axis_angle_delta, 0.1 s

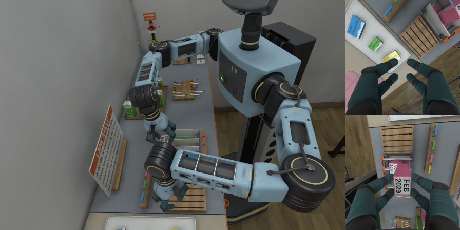R 439 96 1049, -15 6 -99, 92 -36 -16, 30, tips 19 -23 130, 19 23 130, -19 23 130, -19 -24 131. L 479 308 1017, 0 0 -100, -92 -40 0, 17, tips 19 16 131, 19 -16 131, -19 -17 131, -19 16 131. Base. Camera 490 596 1656, -14 -70 -70, -95 30 -12

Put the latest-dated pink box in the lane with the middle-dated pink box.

right position: 0.1 -0.1 -0.6; rotation: 0.21 0.81 0.54 0.4; gripper: 1.6; thumb: 0.0 0.7 -0.2; index: 0.0 -1.2 -0.3; middle: 0.0 -1.2 -0.4; ring: 0.0 1.2 -0.3
left position: 0.0 0.0 0.0; rotation: 0.99 -0.10 -0.06 0.1; gripper: 1.7; thumb: 0.0 0.0 0.0; index: 0.0 0.0 0.0; middle: 0.0 0.1 0.0; ring: 0.0 -0.1 0.0
base: 0.0 0.0 0.0
